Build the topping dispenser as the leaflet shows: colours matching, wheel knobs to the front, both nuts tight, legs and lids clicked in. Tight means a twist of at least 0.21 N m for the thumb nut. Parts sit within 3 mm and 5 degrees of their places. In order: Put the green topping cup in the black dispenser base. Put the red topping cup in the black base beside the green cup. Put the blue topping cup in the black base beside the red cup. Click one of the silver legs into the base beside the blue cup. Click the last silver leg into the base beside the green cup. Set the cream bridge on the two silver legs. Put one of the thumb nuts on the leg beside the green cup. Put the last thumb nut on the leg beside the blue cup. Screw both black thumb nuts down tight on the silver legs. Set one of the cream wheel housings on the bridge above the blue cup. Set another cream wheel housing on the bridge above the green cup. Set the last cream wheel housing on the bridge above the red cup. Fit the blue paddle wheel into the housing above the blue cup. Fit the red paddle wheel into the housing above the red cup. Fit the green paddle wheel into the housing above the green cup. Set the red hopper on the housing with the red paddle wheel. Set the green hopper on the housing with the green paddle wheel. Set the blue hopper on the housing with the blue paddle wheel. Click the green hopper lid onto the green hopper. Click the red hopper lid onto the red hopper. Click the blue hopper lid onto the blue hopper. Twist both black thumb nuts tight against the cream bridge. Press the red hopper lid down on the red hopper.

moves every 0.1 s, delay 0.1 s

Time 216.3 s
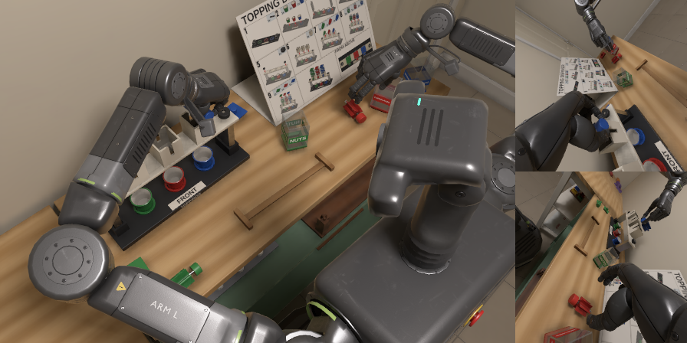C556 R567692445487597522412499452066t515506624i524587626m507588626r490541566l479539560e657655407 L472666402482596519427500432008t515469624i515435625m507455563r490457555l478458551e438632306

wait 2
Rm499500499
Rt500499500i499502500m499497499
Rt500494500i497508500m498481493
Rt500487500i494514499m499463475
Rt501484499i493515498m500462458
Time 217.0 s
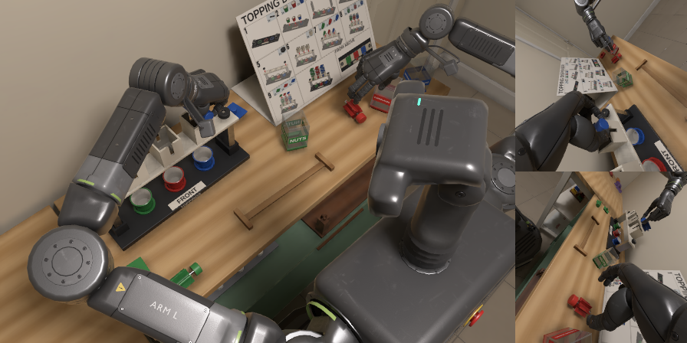C556 R567692445487597522412499452066t514503625i522592626m505576622r490541566l479539560e656655407 L472666402482596519427500432008t515469624i515435625m507455563r490457555l478458551e438632305

Rt501487498i495511498m500476458
Ri498506499m500491478 Lt503469486i506532485
Ri498501499m501497493
Rm501499496
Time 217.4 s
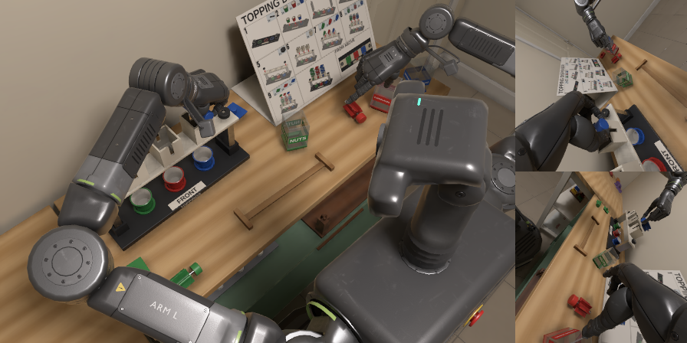C556 R567692445487597522412499452072t515488623i516606624m506544579r490541566l479539560e656655407 L472666402482596519427500432008t515469624i515435625m507455563r490457555l478458551e438632305

hold
hold
hold
hold
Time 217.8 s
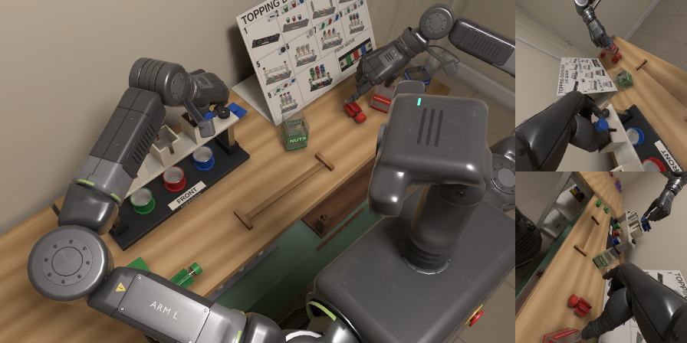C556 R567692445487597522412499452070t515487623i515601625m507543575r490541566l479539560e656655407 L472666402482596519427500432008t514468623i516435625m507455563r490457555l478458551e438632305

hold
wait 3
Lt506469486
hold
hold
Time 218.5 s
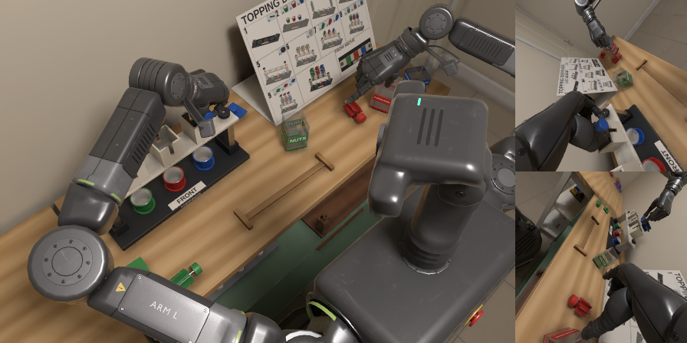C556 R567692445487597522412499452070t515487623i515601625m507543575r490541566l479539560e656655407 L472666402482596519427500432008t514468624i516435625m507455563r490457555l478458551e438632305

hold
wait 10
Rt499508501i500499500 L498502498500501499500
Rt499514501i500493500 L497505498
Rt500517501i500490500 L497507498
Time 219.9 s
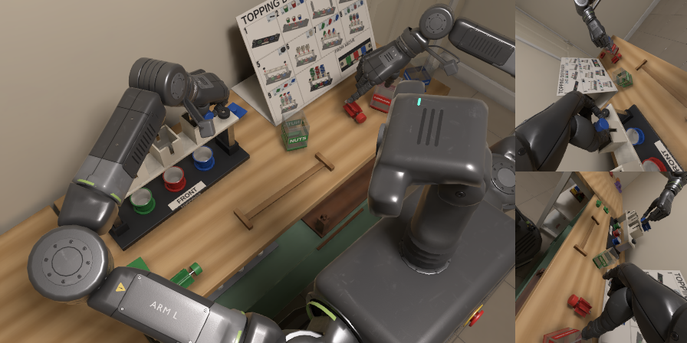C556 R567692445487597522412499452068t515489623i515600625m507543575r490541566l479539560e656655407 L472666402482596519427500432008t515468624i516435625m507455563r490457555l478458551e438632305

Rt500515500 L499506498
Rt500514500i500491499 L500506498
Rt500513501i500489500 L501505498
Rt500506500i500488500
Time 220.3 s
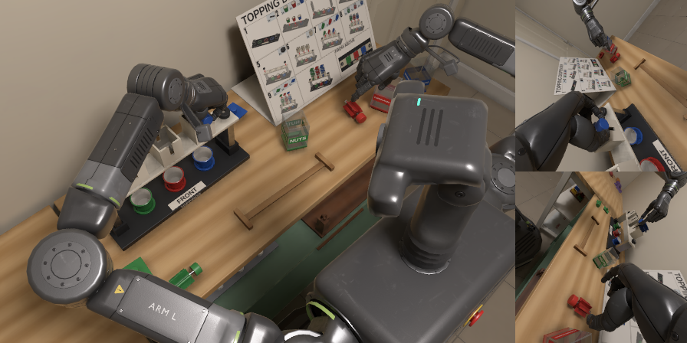C556 R567692445487597522412499452043t515508624i515589625m507543575r490541566l479539560e656655407 L471669401483597519426500432008t515468624i516435625m507455563r490457555l478458551e437634305

Rt500503500i500489500
Rt500502500i500495500 Lt506469486
Ri500497500
Rt500503500
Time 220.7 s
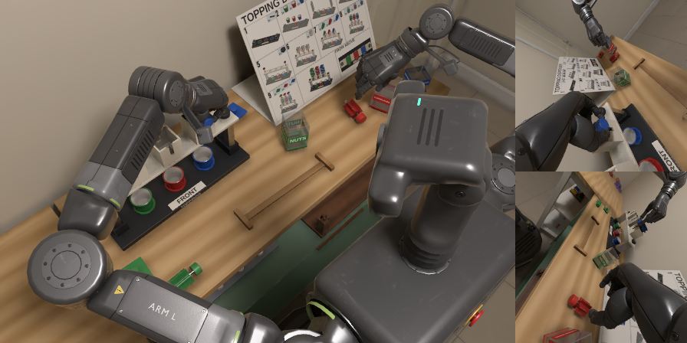C556 R567692445487597522412499452029t515516624i515576625m507543575r490541566l479539560e656655407 L472670401483597519426500432008t515469624i516435625m507455563r490457555l478458551e437634305

Ri500496500
Rt501513498i501485497m500500498r500500498l500500498
Rt500503500i500497500m500501500r500499500l500499500
Rt500499500i500504500
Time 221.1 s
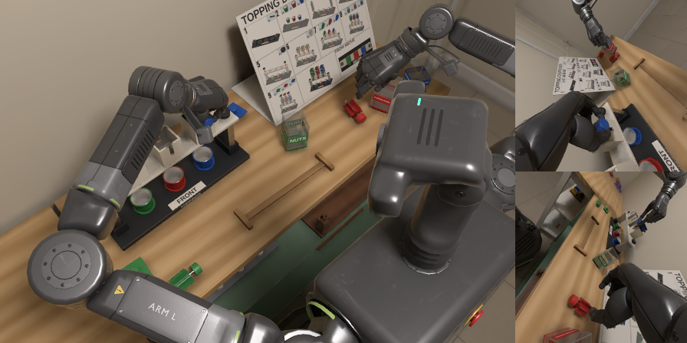C556 R567692445487597522412499452017t515523624i515567624m507543574r490541565l479539559e656655407 L472670401483597519426500432008t516469624i516435625m507455563r490457555l478458551e437634305

Rl500500501
hold
R500500499
R501508498
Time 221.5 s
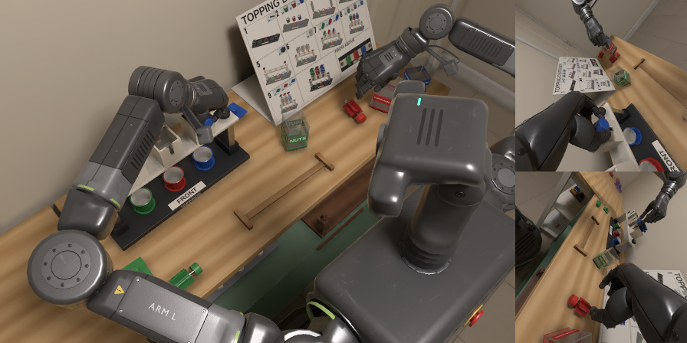C556 R567692445487597522412499452025t515520624i515574625m507544575r490540566l479539560e656655407 L472670401483597519426500432008t516469624i516435625m507455563r490457555l478458551e437634305

R501519498501500499500
R501530498
R501534498
R501533498
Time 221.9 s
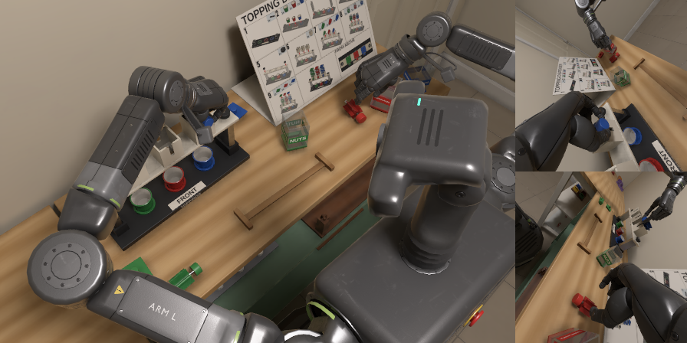C556 R567700445488597523412500452025t515519624i515574625m507544575r490540566l479539560e657656407 L472670401483597519426500432008t516469624i516435625m507455563r490457555l478458551e437634305

R500528498
R500523499
R500518499t500503500i500498500
R500516499t500505500i500496500
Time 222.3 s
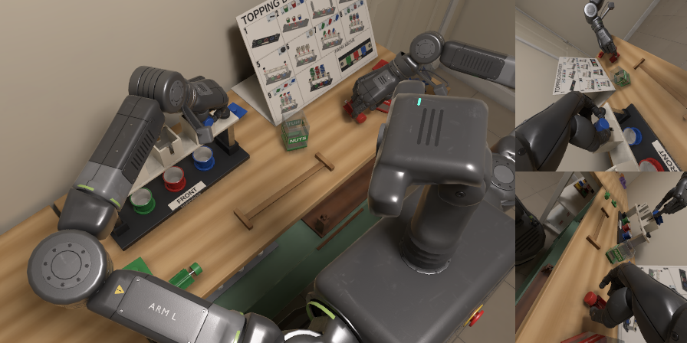C556 R567710445488597523412500452025t515519624i515574625m507544575r490540566l479539560e657656407 L472670401483597519426500432008t516469624i516435625m507455563r490457555l478458551e437634305

R500514498
R500509498t500504500i500496500
R500503499t500503500i500496500
Rt500503500
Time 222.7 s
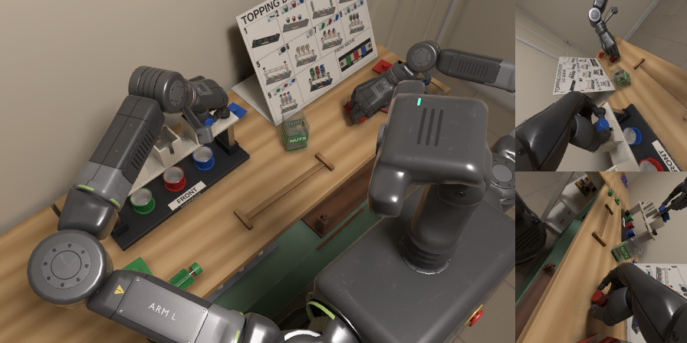C556 R568716445488597523412500452018t515524624i515570625m507544575r490540566l479539560e657656407 L472670401483597519426500432008t516469624i516435625m507455563r490457555l478458551e437634305

Rt500503500i500496500 Lt503469487
Rt500503500i500496500
Rt500503500i500496500
Rt500504500i500496500
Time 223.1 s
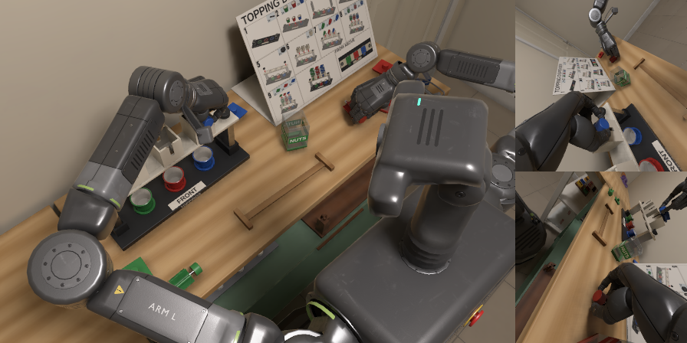C556 R568716445488597523412500452013t515527624i515566625m507544575r490540566l479539560e657656407 L472670401483597519426500432008t516469624i516435625m507455563r490457555l478458551e437634305

Rt500506499i500494499m500499499
Rt502519494i503482494m500500497r500500498l500500498
Rt503530488i505470487r500500497l501500497
Rt504533486i506469485m500500497
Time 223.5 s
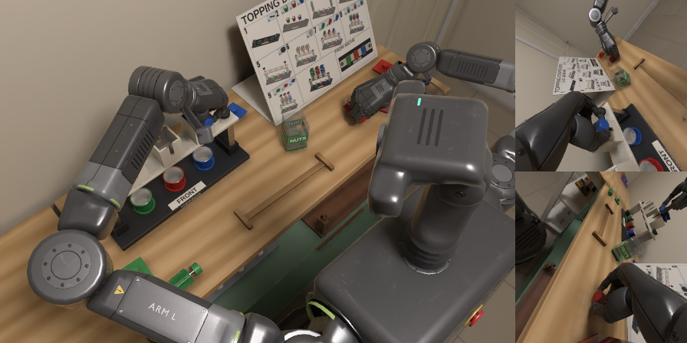C556 R568716445488597523412500452010t515529624i515564625m507544574r490540566l479539559e657656407 L472670401483597519426500432008t516469624i516436625m507455563r490457555l478458551e437634305

Rt503533486i505467484m500500497r500500497l501501497 L500503499
Rt504532486m500500497r500500497 L500509499e500500501
Rm500500497l500500498 L499516498
Rm500500497r500500497l500500498 L499519498
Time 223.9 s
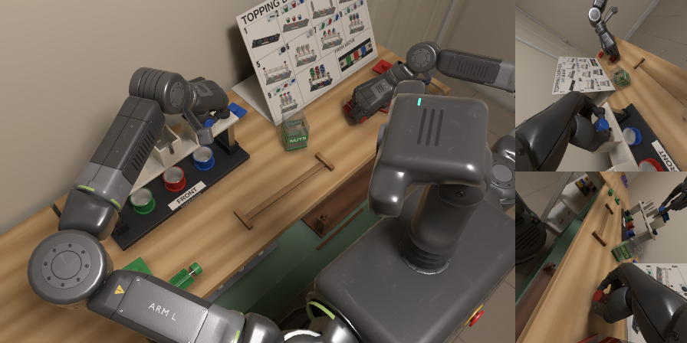C556 R568716445488597523412500452008t515531624i516564625m507544569r491540561l479540555e657656407 L472672402483597519426500432008t516469624i516436625m507455563r490457555l478458551e437635305

L500518498
Rm500500497r500500497l500501498 L500515499
L500509499500500500500
Rt505532486m500500497r499501498l500501498 L500507498
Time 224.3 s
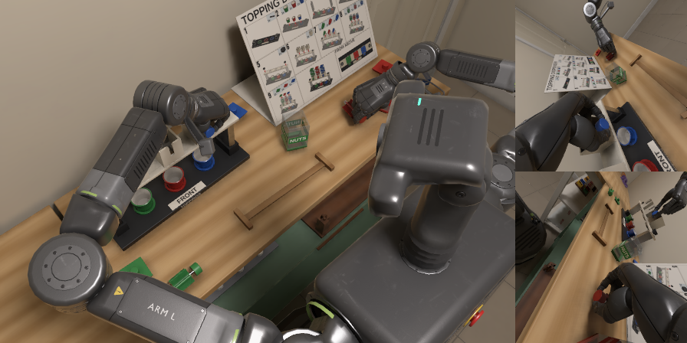C556 R567716445488597523412500452008t515531624i516564625m507544566r491540559l479540553e657656407 L472678402483597519426500432008t516469624i516436625m507455563r490457555l478458551e436637305

L500505498
hold
Rm500501499r500502499l500501499 Lt502484495i502517495
Lt501500500i500501500
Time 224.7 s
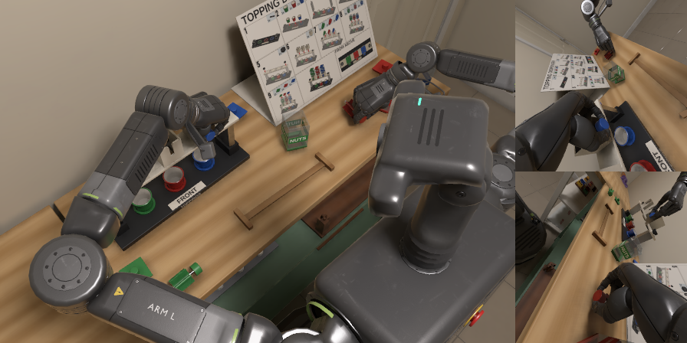C556 R568716445488597523412500452008t515531624i516564625m507544564r490540557l478541552e657656407 L472681401483597519426500432008t516469624i516435625m507455563r490457555l478458551e436639305

Lt500501500i500499500
Lt500501500i500499500
Lt500501500i500498500
Lt500502500i500498500
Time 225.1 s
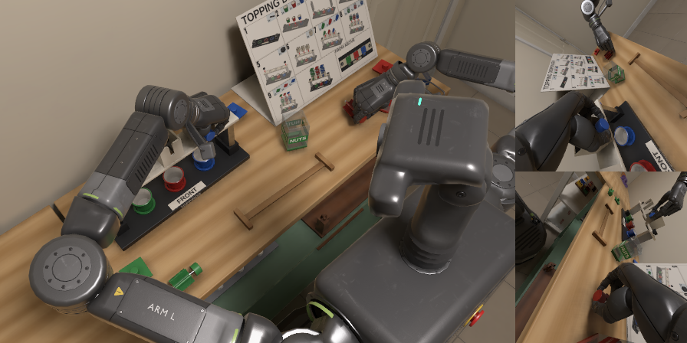C556 R568716445488597523412500452009t515531624i516564625m507545563r490542556l478542551e657656407 L472681401483597519426500432012t516471624i516433625m507455563r490457555l478458551e436639305

Lt500510500i500492500m500501504r500502504l501502502
Lt500509500m500502507l500501503
Lt500506500i500496500m500501509r500502507l501502506
Li499500500r500500504
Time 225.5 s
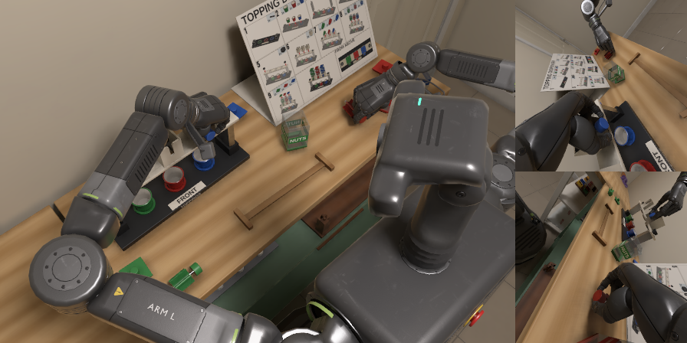C556 R568716445488597523412500452009t515531624i516564625m507545563r490542556l478542551e657656407 L472681401483597519426500432023t515479624i516426625m507457568r490459559l478460553e436639305

R500494498 Lm500499504r500500503l500500503
R500485498 Lm500500503r500500502l500500502
R498473498 Lr500500502l500500502
R496463497500499500500 Lr500500502
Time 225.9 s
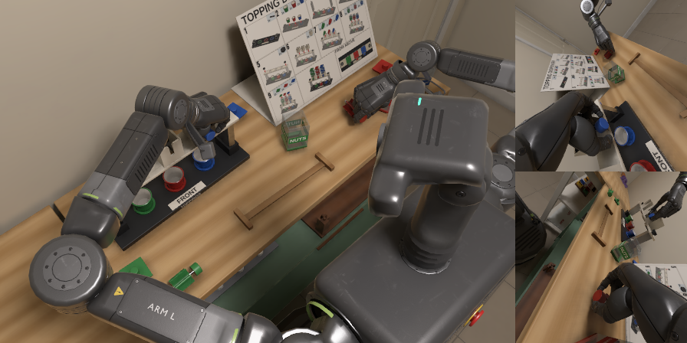C556 R568713445488597523412500452009t515531624i516564625m507545563r490542556l478542551e657656406 L472681401483597519426500432023t515480624i515426625m507457574r490459563l478460558e436639305

R489456494500498500500 L500494498r500500502
R480452489500497500500 L500485498
R470452484500497500500 L500475499r500501501
R463455480500497500500 L500469499e504485502
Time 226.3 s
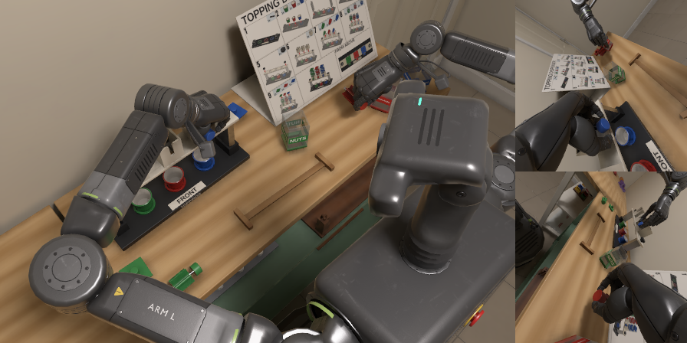C556 R564699443487597522413500450009t515531624i516564625m507545563r490542556l478542551e655655408 L472679401483597519426500432023t515480624i515426625m507457574r490459565l478460559e436638304

R458461477500497500500 L500472497499497500500e505483500
R455465475500497500500 L500478494498493500500e504482496
R453470473500497500500e466479523 L499489489497487500500e503490497
R451473473500497500500e463477522 L498496485496482500500e502484489
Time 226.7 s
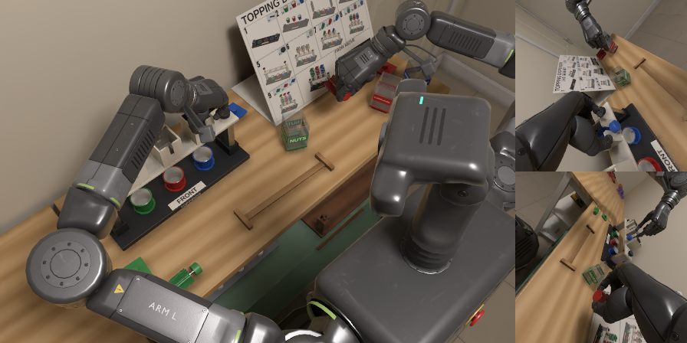C556 R547683434487597522416500446009t515531624i516564625m507545563r490542556l478542551e642648419 L472668400482597516430499428023t515480624i515426625m507457574r490460566l478460559e438631304

R450475473e459475520 L498500482496480499500
R449476472500498501500e457477518 L498502478496479499500
R449479471500497501500e453478516 L497505474496479499500
R448481471e452478513 L497508471495479499500
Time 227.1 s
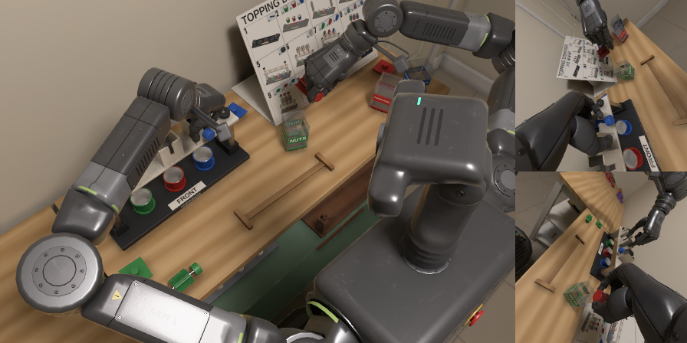C556 R530675425486597521417501444009t515531624i516564625m507545563r490542556l478542551e630641424 L471669394480598507448496415023t515480624i515426625m507457574r490460566l478460559e438626299

R448483472500498500500e448478510 L496510468495479498500
R448484472500498500500e447478506 L496512467495479498500
R447485472500497501500t506532486r500501499e445480503 L496513465496478498500
R447486471501497501500 L496515464496478498500
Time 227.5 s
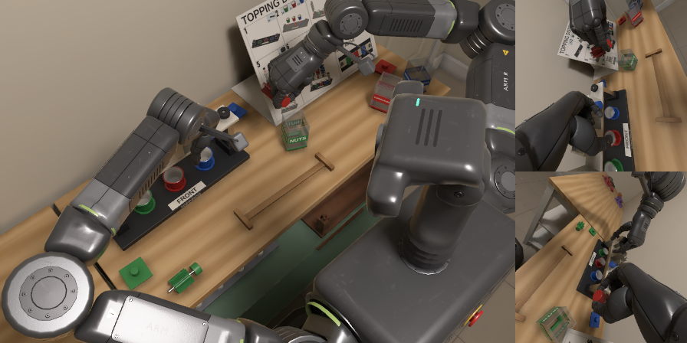C556 R508668414486597520419501441009t515531624i516564625m507545563r490542556l478542551e606631428 L469673381482598495476491403023t515480624i515426625m507457574r490460566l478460559e437623289

R447487471501497501500 L496517462496478497500
R448489471 L496517463496479496500
R446490471500498501500e443488489 L496518463496479496500
R447492471500497501500e445488485 L495519464497479497500
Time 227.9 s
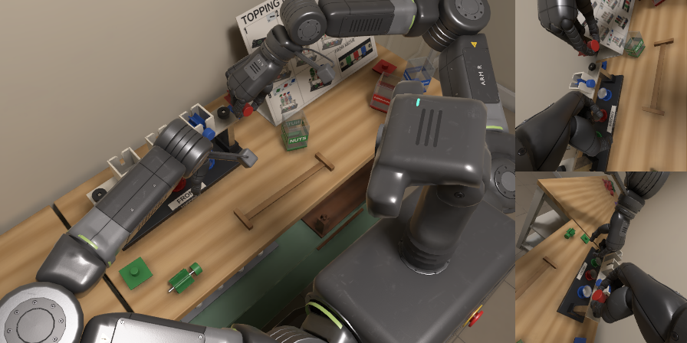C556 R490664404485597521421501438009t518530624i516564625m507545563r490543556l478542551e589626427 L468679369488598487501487401023t515480624i515426625m507457574r490460566l478460559e436623282

R447493472500496501500e445492482 L496520465497479497500
R448494471500496500500t502533486e445496479 L496521465497479496500
R450497473500497500500e448499477 L497521468497479496500
R456499476500496501500 L497520471498479496500
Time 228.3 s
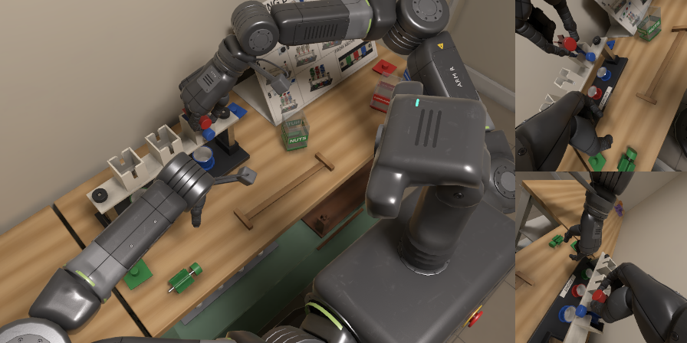C556 R467661392484597519424501435009t518530624i516564625m507545563r490543556l478542551e563623418 L466688354499598481530482406023t515480624i515426625m507457574r490460566l478460559e435627270

R468505482 L497521473498479496500
R483511490500498501500 L498520476498479496500
R494512497 L499519480498480496500
R500507500 L499516486499482496500
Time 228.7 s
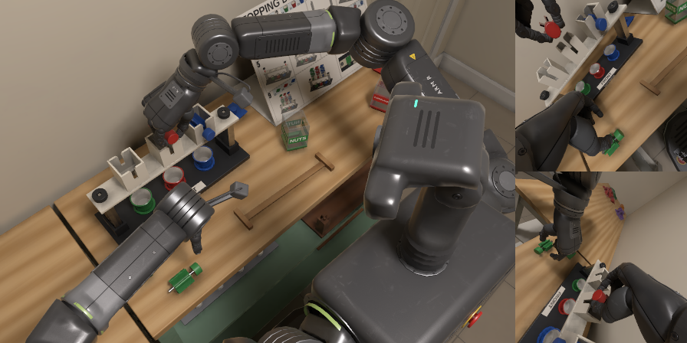C556 R455664385483597519427501432009t518530624i516564625m507545563r490543556l478542551e554626414 L465696343510597480553478418023t515480624i515426625m507457574r490460566l478460559e434632265

L499515490499485497500
R502499500 L500514493499490498500e499504499
Rt501532486 L501511495500495499500e500502499
hold
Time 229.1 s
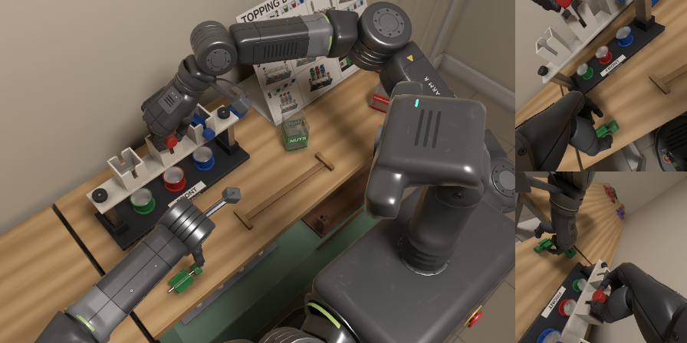C556 R455666386483597519427500432009t518530624i516564625m507545563r490543556l478542551e554626414 L465702340517597481565475429023t515480624i515426625m507457574r490460566l478460559e434634264

hold
L501499500500500500500
hold
L501499500
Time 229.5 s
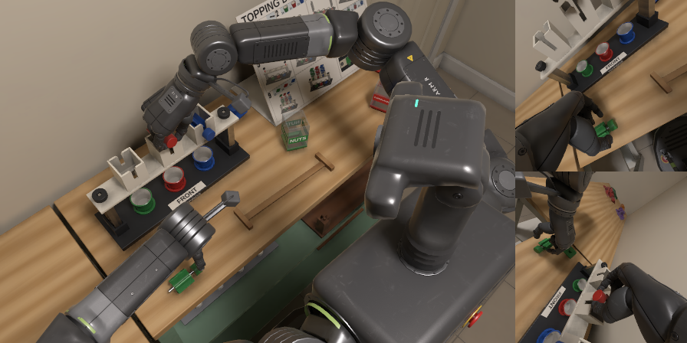C556 R455666386483597519427500432009t516530624i516564625m507545563r490543556l478542551e554626414 L465703339518597481566474430023t515480624i515426625m507457574r490460566l478460559e434634263

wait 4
R503499500 L502499501
R504499500 L503499502
hold
hold
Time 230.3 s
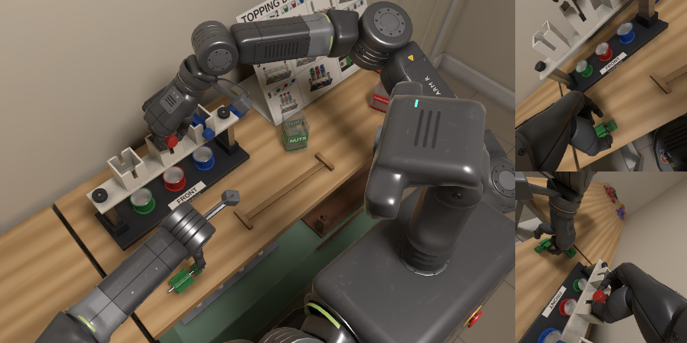C556 R456666386483597519427500432009t516530624i516564625m507545563r490543556l478542551e554626415 L465703340518597481566474430023t515480624i515426625m507457574r490460566l478460559e434634264

hold
R501501500501500501500 L502504499500503500500
R502503501502500502500 L503509499499506500500
R502504501503500503500 L503515499
